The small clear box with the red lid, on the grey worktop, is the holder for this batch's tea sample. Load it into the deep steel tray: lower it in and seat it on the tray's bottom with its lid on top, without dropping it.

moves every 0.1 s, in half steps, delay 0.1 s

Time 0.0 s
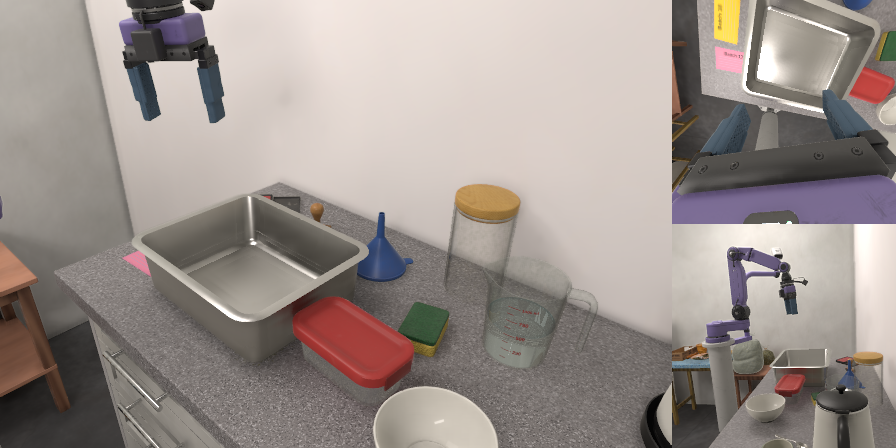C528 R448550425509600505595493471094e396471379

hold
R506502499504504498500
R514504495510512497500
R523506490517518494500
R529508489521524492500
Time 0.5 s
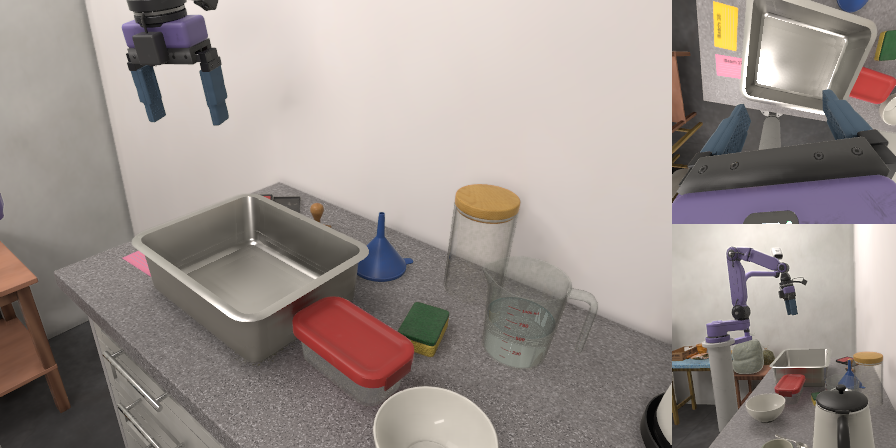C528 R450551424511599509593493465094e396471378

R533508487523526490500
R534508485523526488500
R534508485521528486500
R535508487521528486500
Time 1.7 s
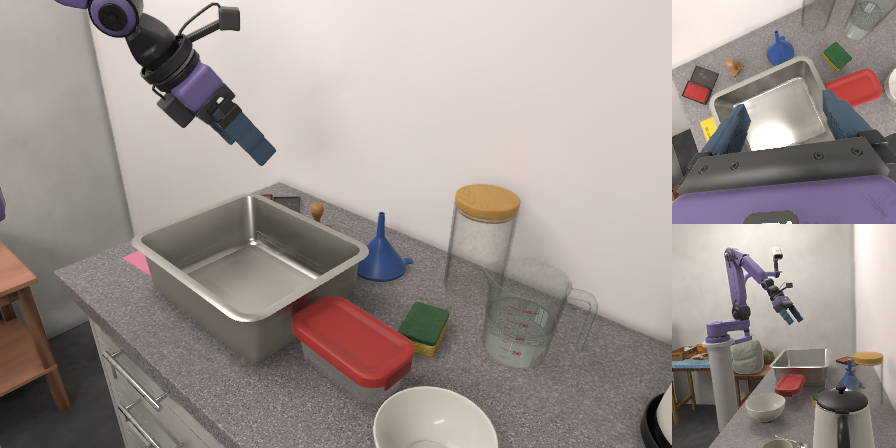C528 R473557414555578529551496414094e392471377

R536514477508534483500
R536516477505534484500
R536516475505534486500e545502516
R535518473503534488500
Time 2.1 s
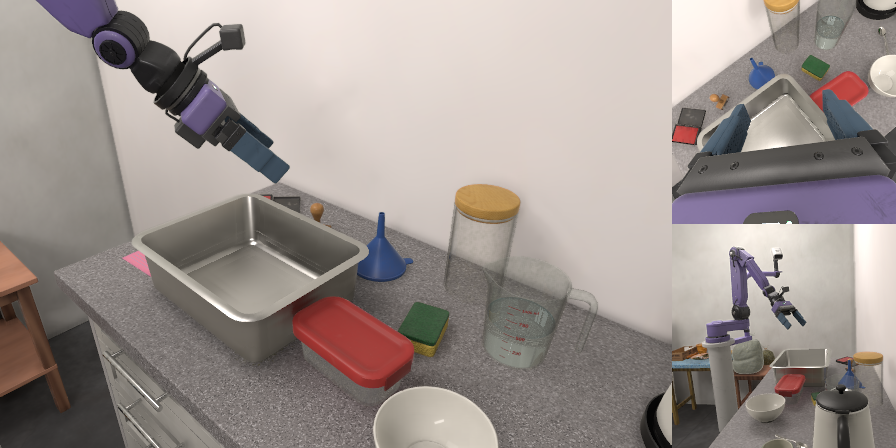C528 R481561410570569518527498404094e398471381

R535520473501536490500
R532520475501536492500
R532520475501536494500
R530522475500538496500
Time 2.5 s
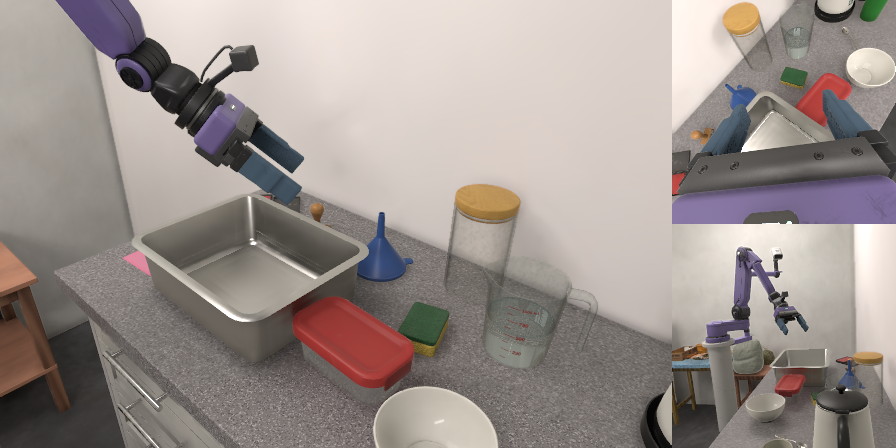C528 R489565404577564498500498400094e409473387

R528524477502538498500e556516525
R526524476502536500500e558516522
R527526474502536502500
R526528478504536504500
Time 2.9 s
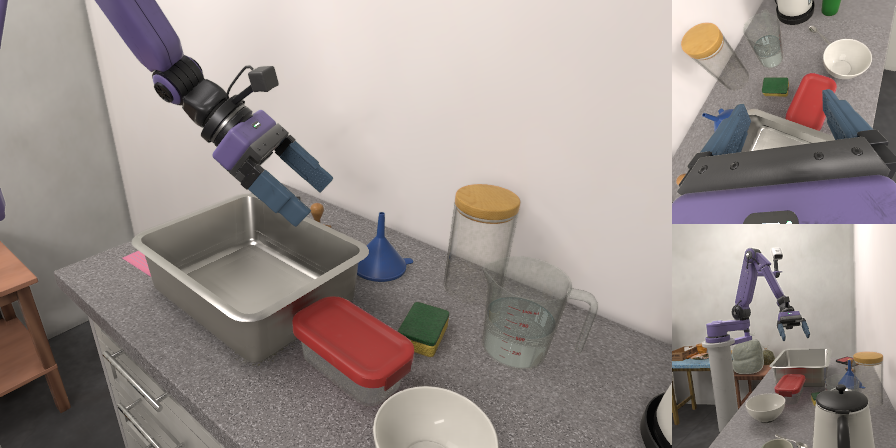C528 R496570399574563477471499404094e421477392

R524528478503538506500
R520528480503538508500
R520528480505536507500
R520530482507534507500
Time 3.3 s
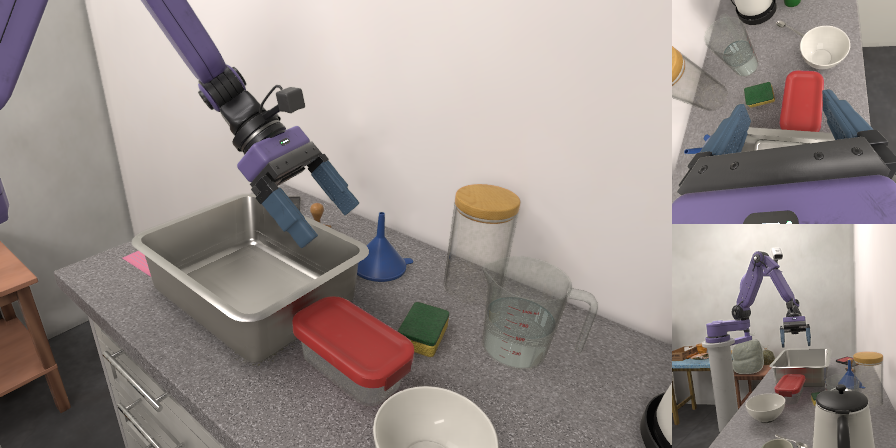C528 R501577394562567459445499416094e431482397

R515528485507532507500
R511520487506526505500
R507514493504516502500
R502506496502506502500
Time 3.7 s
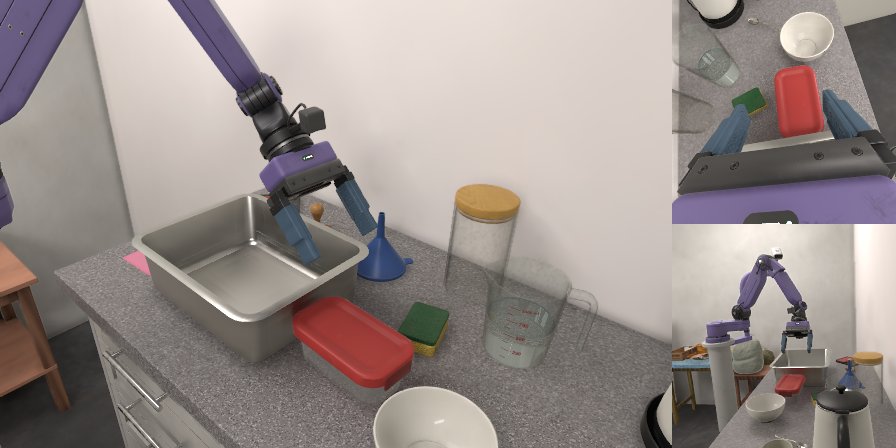C528 R504582391549572450428500430094e440487399

hold
hold
R504502498500500500460
R519518490500500498460
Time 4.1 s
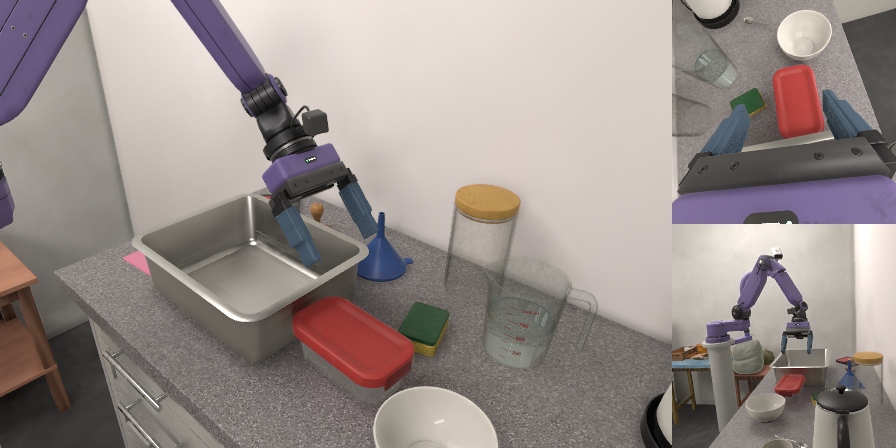C528 R504582391547572450428500431094e441488399

R536538481498500498460
R553556471496500498500
R559568467496500496460
R549562472496500496470
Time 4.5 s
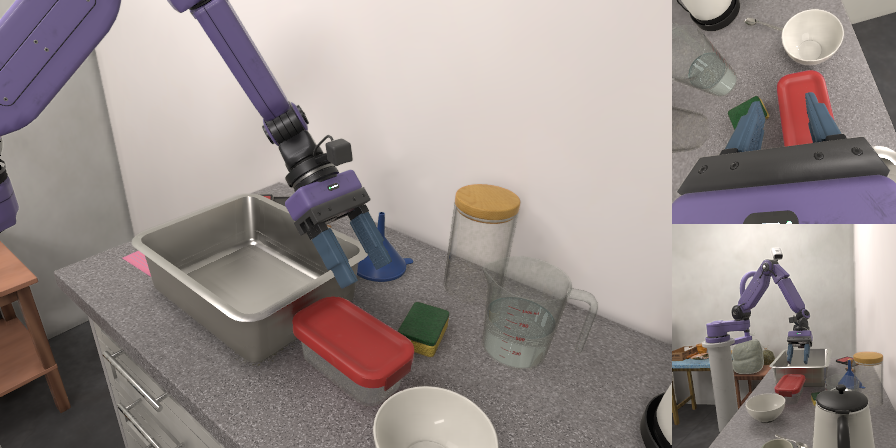C528 R513592386548571448427500431054e449494399

R534546483
R517526492
R504508498500498498500
R500500500
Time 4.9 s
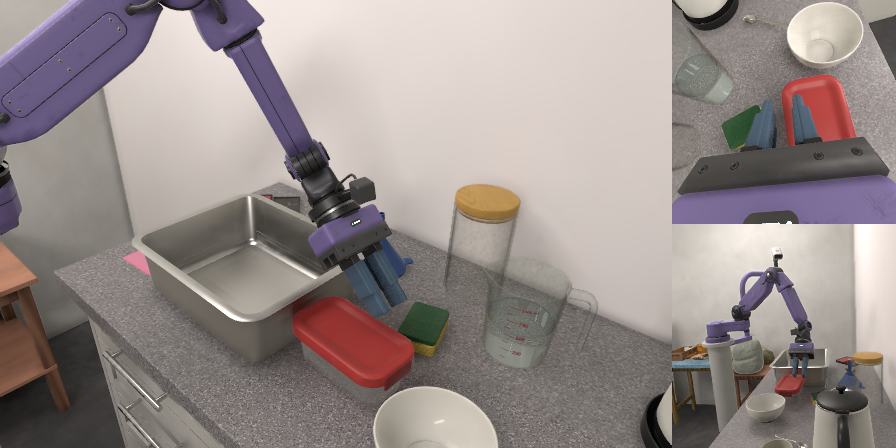C528 R520600383550569448427500431024e459503399

hold
hold
hold
R502516498
R504532496
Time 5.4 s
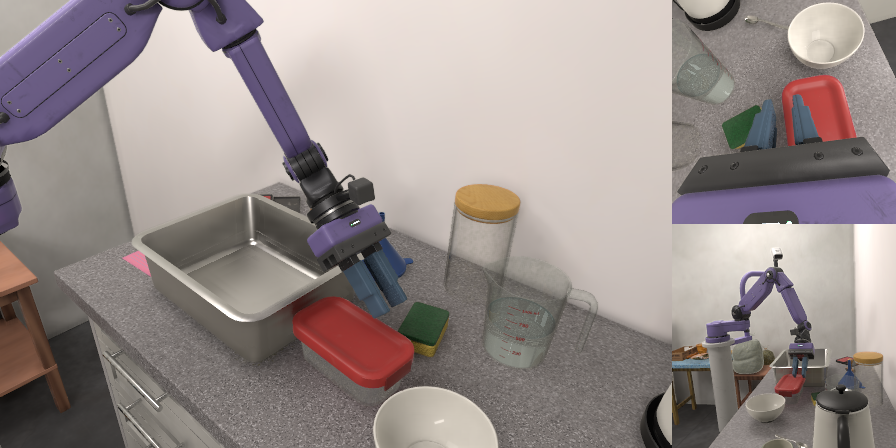C528 R520601383550569448428501431024e458503399

R502532496
R500522498
R500512500
hold
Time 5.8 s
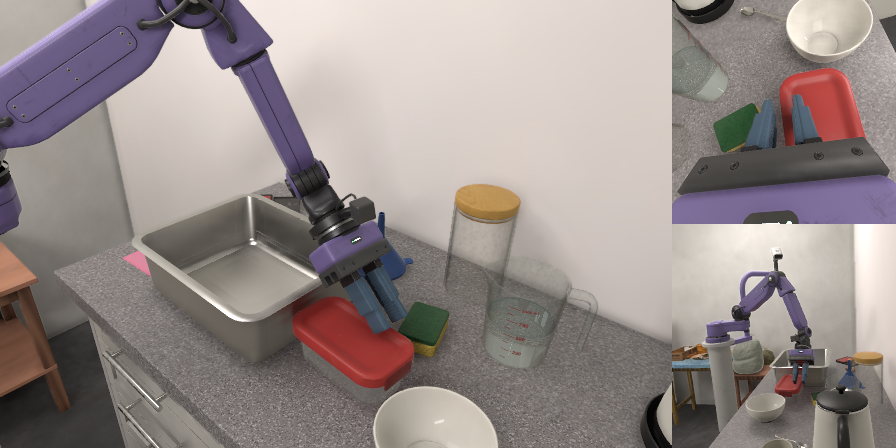C528 R520607382550569448428500431024e461508400

hold
R500500500500500500476
hold
hold
hold
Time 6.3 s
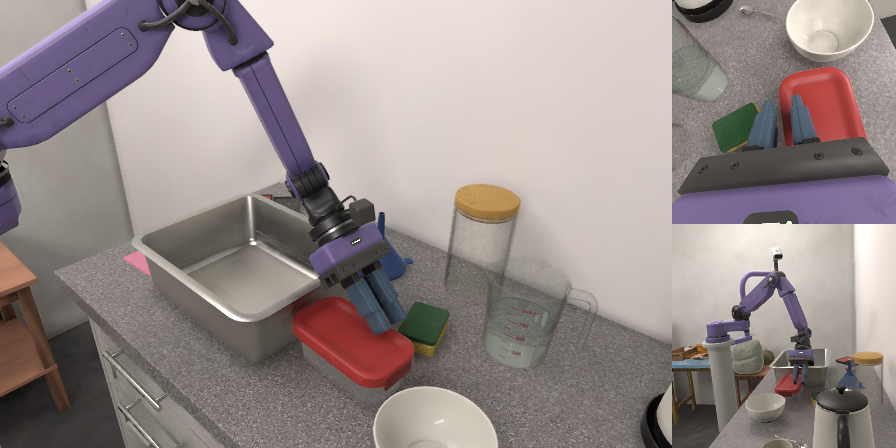C528 R520607382550569448428500431011e462508400

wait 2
R507494495
R511484491
R513472487
R511460489
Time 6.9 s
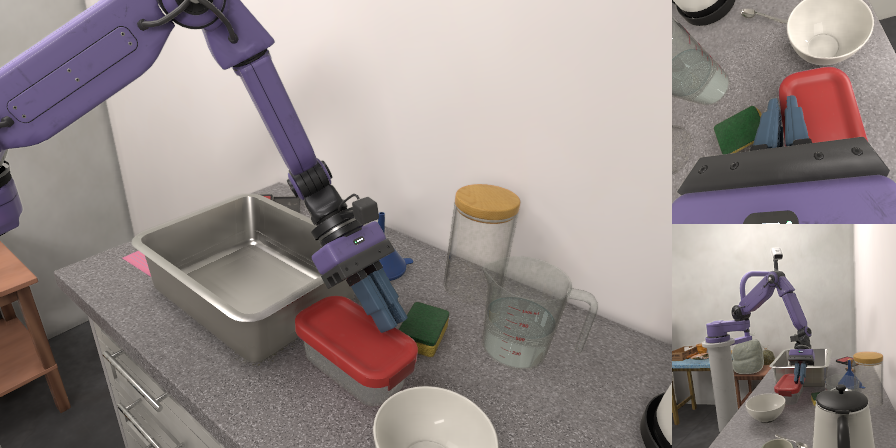C528 R521605381550569448428501431010e462507399

R507442493
R502426498
R500412500
R495406506498498500500
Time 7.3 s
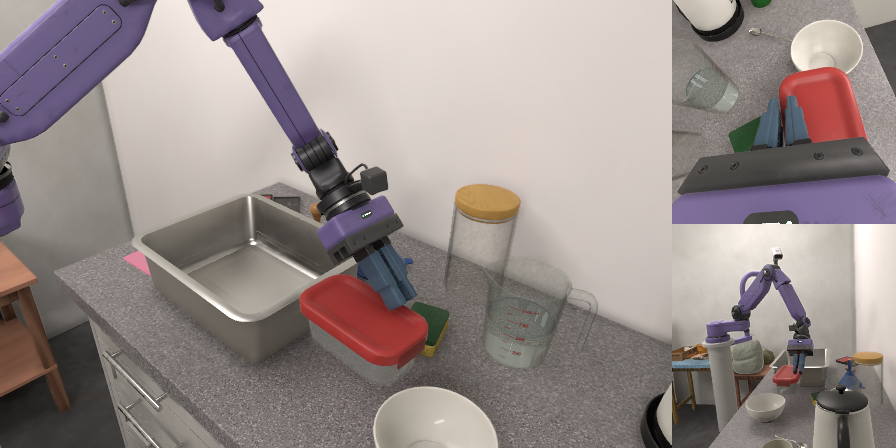C528 R523593380551569448428501431010e457499395

R480412522498494500500
R464424541500492502500
R450446558500490500500
R440468567500488500500
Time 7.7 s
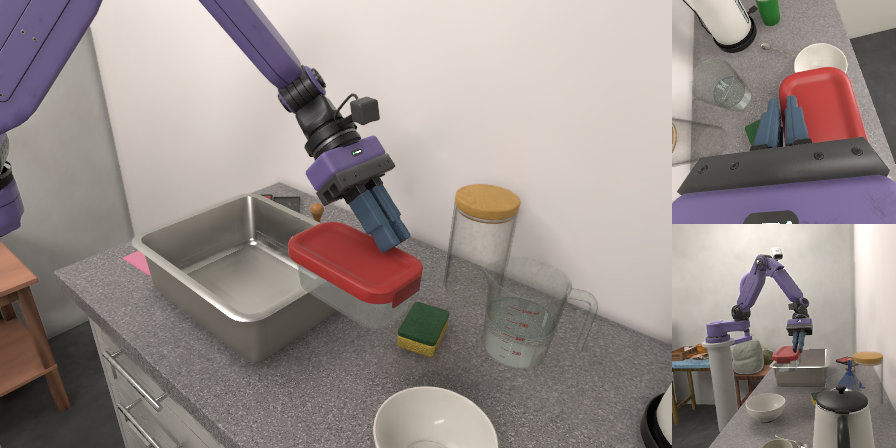C528 R519574384552569450431500428010e445487394

R435484574500486500500
R433492574500486500500
R433498574498486500500
R433502574500486502500
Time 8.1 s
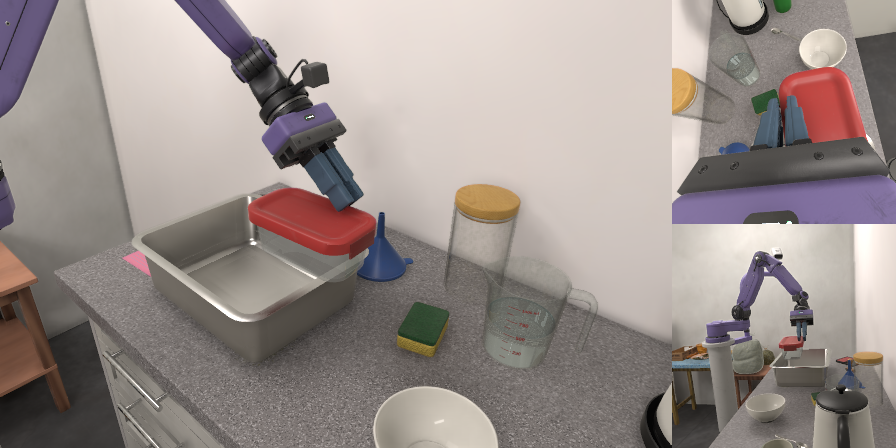C528 R504569399557569456438501421010e432482399

R433506574500486502500
R435510574500486500500e467498529
R435516574500488500500e475502534
R437522568500490500500e479508536
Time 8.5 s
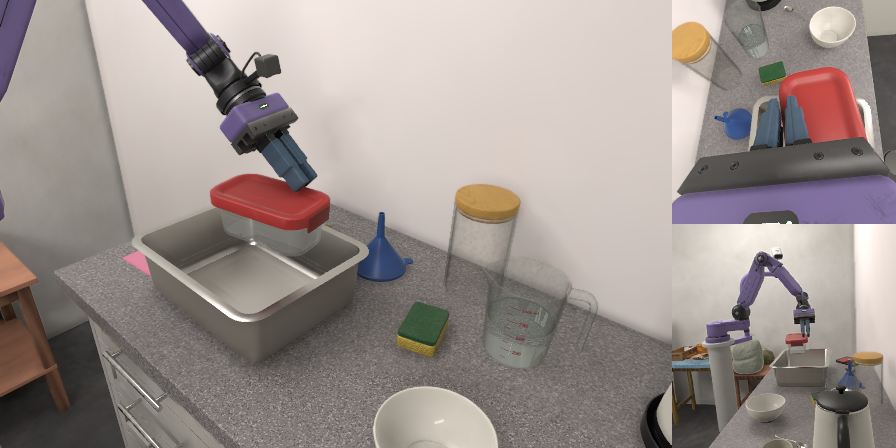C528 R489571416562569462447500415010e422481405

R453528552500492502500e489512535
R471528531500496502500
R487518515
R495506506
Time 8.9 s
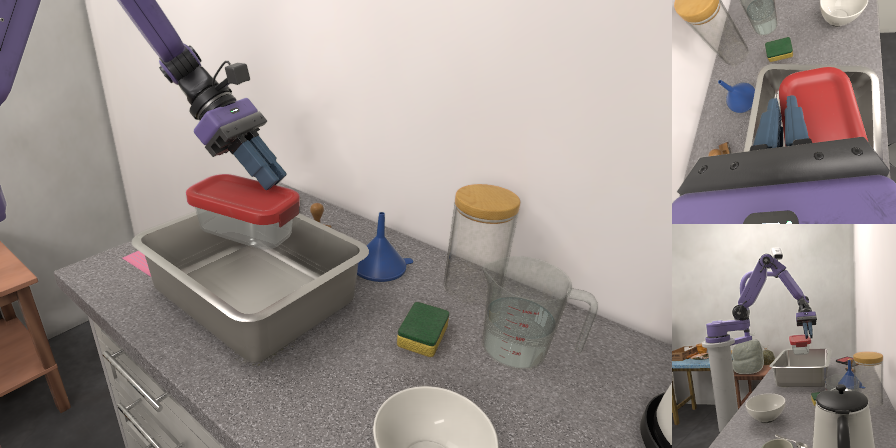C528 R478576427564569465452500412010e419484412

hold
hold
R500526500
R498554502
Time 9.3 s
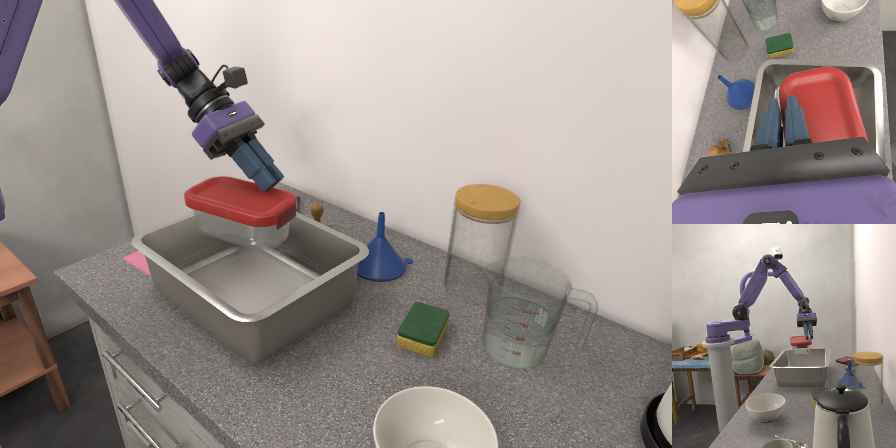C528 R478577428564569466452500412010e419484413

R498576502
R498590504
R498586502
R498572502
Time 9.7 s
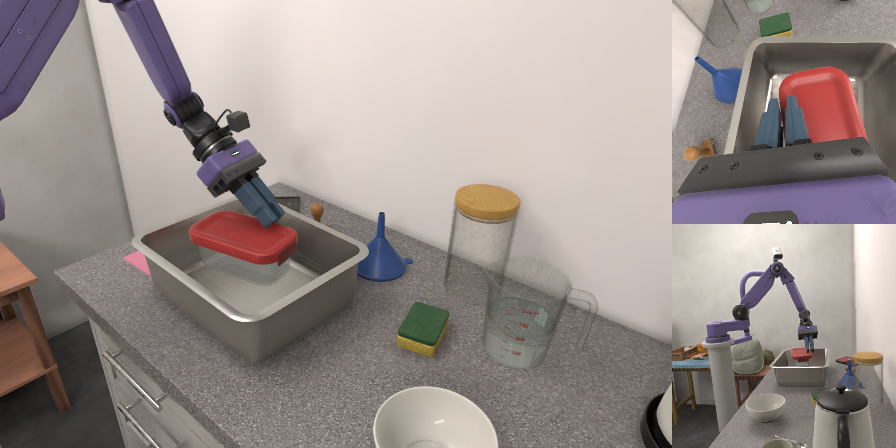C528 R477595428564569465452500412010e425493422

R500550500
R500532500
R500520500
R500512500
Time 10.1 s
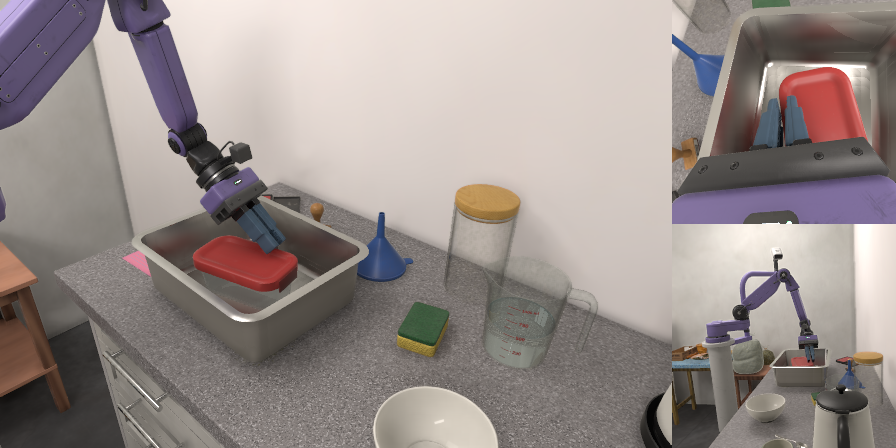C528 R477605428564569465452500412010e429502429

R500506500
hold
hold
R498502500
R498500500500500500510
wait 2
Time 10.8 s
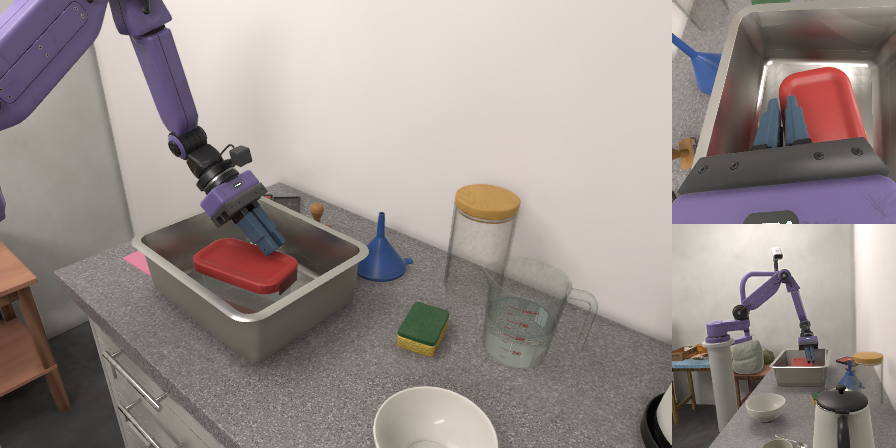C528 R477606428564569465452500412010e429503429

R500500500
R500498500
R500490500
R500478500
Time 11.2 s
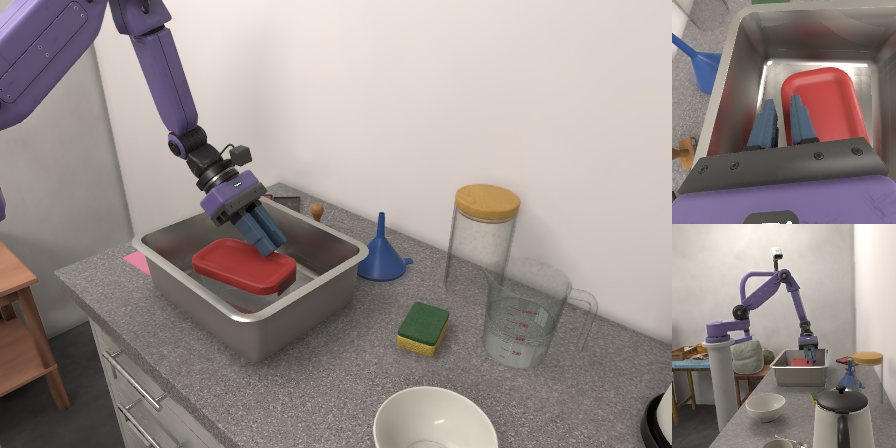C528 R477606428564569465452500412020e429503429

R500460500
R500444500500500500540
R500432500500500500540
R500426498500500500540
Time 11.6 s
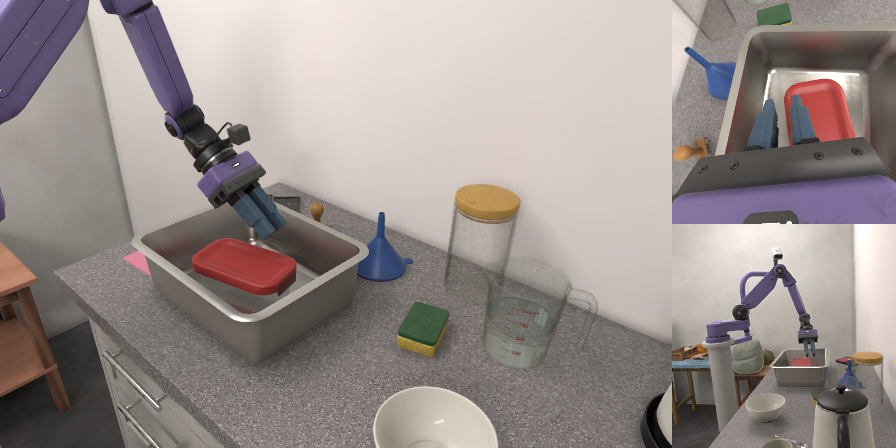C528 R477596428564569465452500412020e426497425

R500438498500500500540
R500456500500500500538
R500476500
hold
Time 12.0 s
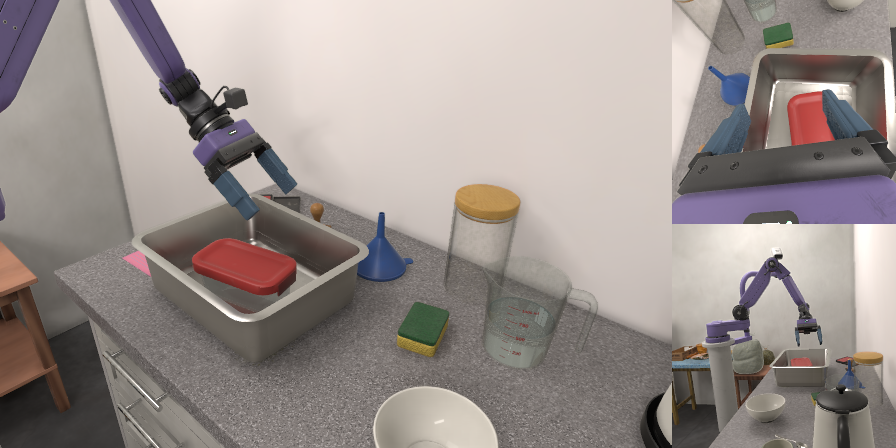C528 R477584428564569466453500412094e421488417

hold
hold
hold
hold
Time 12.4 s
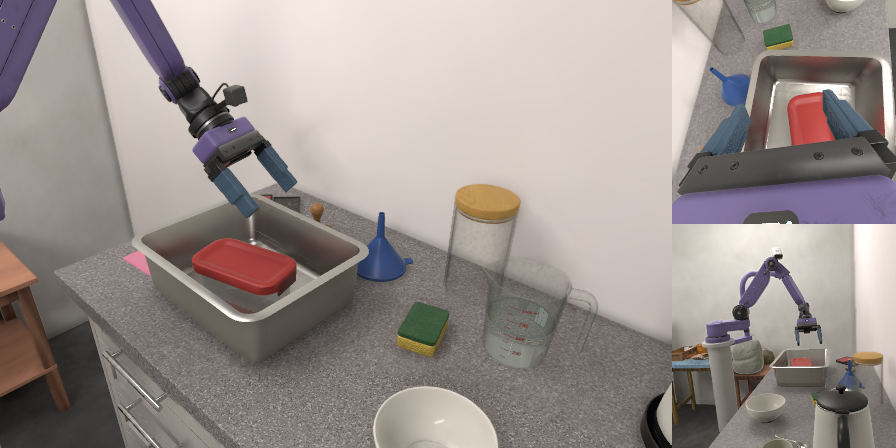C528 R477583428564569466453500412094e421487417

hold
hold
hold
hold
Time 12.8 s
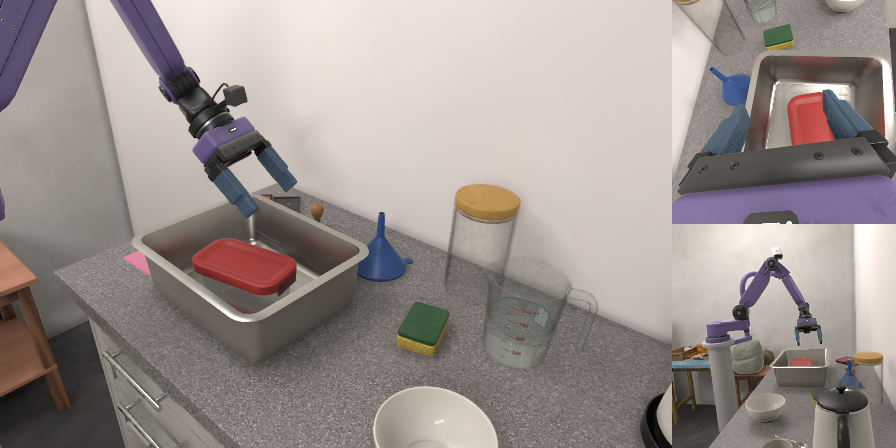C528 R477583428564569466453500412094e421487417

hold
hold
hold
hold
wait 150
done
